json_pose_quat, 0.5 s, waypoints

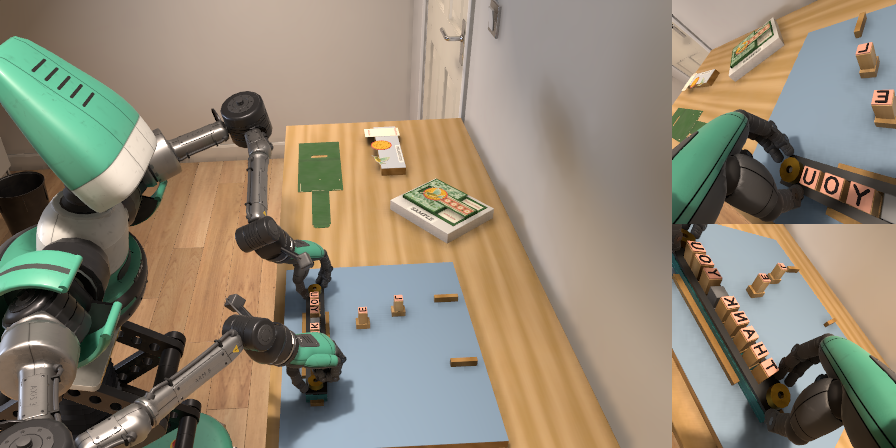R 478 -187 59, 4 3 -100, 86 50 5, 33, tips 15 23 124, 24 71 125, 6 71 126, -10 40 63, -21 39 59. L 477 64 59, 5 3 -100, -70 -71 -5, 33, tips 15 -23 124, 24 -71 126, 7 -71 125, -10 -41 64, -21 -39 57. Base. Camera 511 -934 899, 2 83 -56, 100 -4 -3
{"right": {"position": [0.478, -0.187, 0.059], "rotation": [0.011, 0.499, 0.866, 0.023], "gripper": 0.033, "thumb": [0.015, 0.023, 0.124], "index": [0.024, 0.071, 0.125], "middle": [0.006, 0.071, 0.126], "ring": [-0.010, 0.040, 0.063], "little": [-0.021, 0.039, 0.059]}, "left": {"position": [0.477, 0.064, 0.059], "rotation": [0.021, -0.924, 0.381, -0.016], "gripper": 0.033, "thumb": [0.015, -0.023, 0.124], "index": [0.024, -0.071, 0.126], "middle": [0.007, -0.071, 0.125], "ring": [-0.010, -0.041, 0.064], "little": [-0.021, -0.039, 0.057]}, "base": [0.000, 0.000, 0.000]}

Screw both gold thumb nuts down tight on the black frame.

{"right": {"position": [0.479, -0.187, 0.059], "rotation": [0.011, 0.501, 0.865, 0.024], "gripper": 0.023, "thumb": [0.015, 0.028, 0.124], "index": [0.024, 0.067, 0.125], "middle": [0.006, 0.064, 0.126], "ring": [-0.010, 0.040, 0.067], "little": [-0.021, 0.040, 0.059]}, "left": {"rotation": [0.021, -0.925, 0.380, -0.016], "gripper": 0.022, "thumb": [0.015, -0.028, 0.124], "index": [0.024, -0.064, 0.126], "middle": [0.007, -0.065, 0.125], "ring": [-0.010, -0.040, 0.066], "little": [-0.021, -0.039, 0.059]}}
